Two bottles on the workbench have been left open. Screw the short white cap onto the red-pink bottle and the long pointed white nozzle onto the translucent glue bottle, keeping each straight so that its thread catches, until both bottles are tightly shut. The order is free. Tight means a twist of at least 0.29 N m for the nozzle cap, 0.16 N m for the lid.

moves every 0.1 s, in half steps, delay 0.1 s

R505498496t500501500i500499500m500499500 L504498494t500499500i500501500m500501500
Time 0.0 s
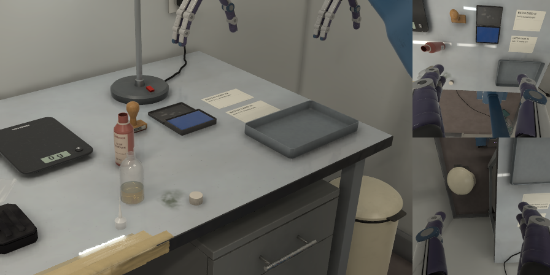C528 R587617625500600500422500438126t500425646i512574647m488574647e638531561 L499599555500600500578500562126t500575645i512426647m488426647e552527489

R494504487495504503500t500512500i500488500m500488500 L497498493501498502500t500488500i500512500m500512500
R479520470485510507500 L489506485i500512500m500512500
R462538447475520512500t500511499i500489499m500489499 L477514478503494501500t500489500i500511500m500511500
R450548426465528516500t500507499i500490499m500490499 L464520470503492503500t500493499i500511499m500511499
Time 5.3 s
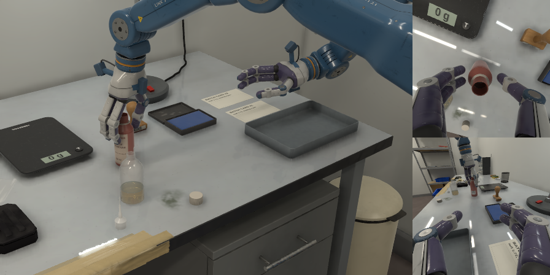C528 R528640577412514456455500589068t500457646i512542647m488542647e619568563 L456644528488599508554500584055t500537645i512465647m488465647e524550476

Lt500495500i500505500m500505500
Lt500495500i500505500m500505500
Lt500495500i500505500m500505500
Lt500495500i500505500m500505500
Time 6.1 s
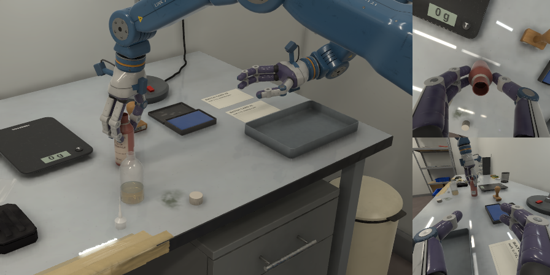C528 R528640577412514456455500589068t500457646i512542647m488542647e619568563 L456644528488599508554500584036t500527646i512474647m488474647e524550476

Lt500487495i500510497m500510497
Lt500483494i500513496m500513496
L512488488
L525472482t500484495i500513496m500513496
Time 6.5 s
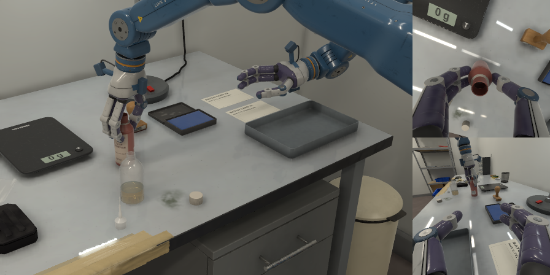C528 R528640577412514456455500589068t500457646i512542647m488542647e619568563 L456644528488599508554500584034t500525645i512474646m488475646e524550476

L531478477
L533502476
L524518480
L510512489
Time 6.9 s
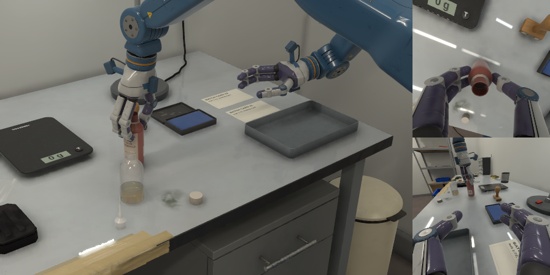C528 R528640577412514456455500589068t500457646i512542647m488542647e619568563 L462643525488599508554500584034t500525645i512475646m488475646e526543472

L503504492
hold
hold
hold
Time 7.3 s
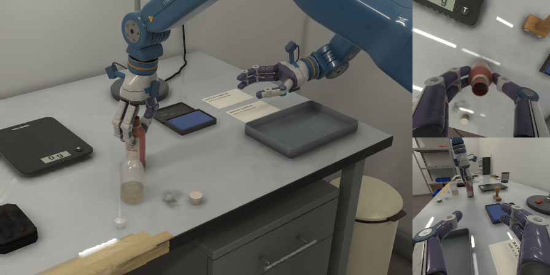C528 R528640577412514456455500589068t500457646i512542647m488542647e619568563 L462644525488599508554500584034t500525645i512475646m488475646e525543472

Lt500485495i500512497m500512497
Lt500493498i500506499m500506499
Lt500501500i500499500m500499500
Lt500502500i500498500m500498500
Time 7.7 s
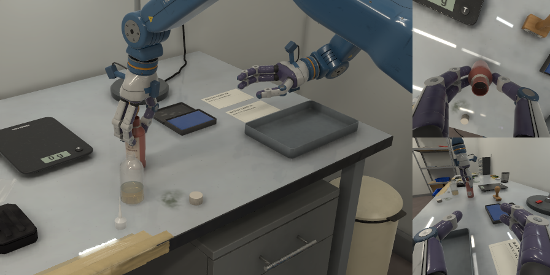C528 R528640577412514456455500589068t500457646i512542647m488542647e619568563 L462644525488599508554500584035t500526645i512474647m488474647e525543472

Lt500504500i500496500m500496500
Lt500511500i500488500m500488500
Lt500515500i500487500m500487500
Lt500511500i500490500m500490500
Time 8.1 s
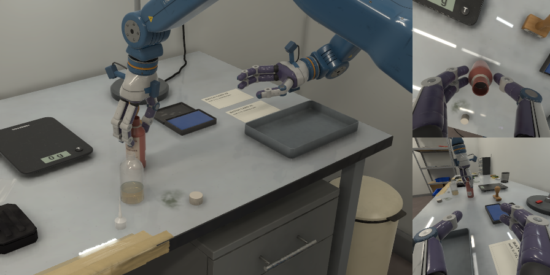C528 R528640577412514456455500589068t500457646i512542647m488542647e619568563 L462644525488599508554500584049t500533645i512467647m488467647e525543472

Lt500505500
hold
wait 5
L503482492
L505460491
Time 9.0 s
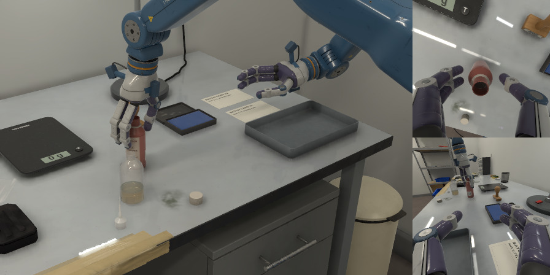C528 R528640577412514456455500589068t500457646i512542647m488542647e619568563 L462644525488599508554500584064t500541645i512460647m488460647e525543472

L520446476497488499500
L543444454496472495500
L560468435497462493500
L570506422496456491500
